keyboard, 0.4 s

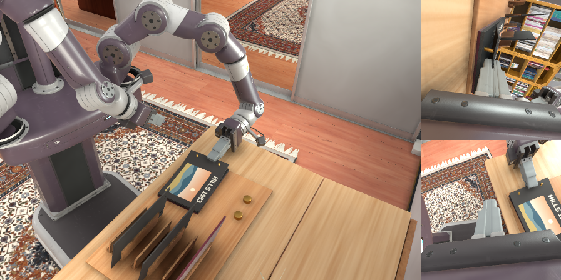R -134 577 760, 48 71 52, 74 0 -67, 0. L 16 705 748, -55 24 -80, -11 -97 -22, 2. Base. Camera 741, 1 65 76, 100 -1 0

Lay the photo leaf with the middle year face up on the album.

L> d1 z7
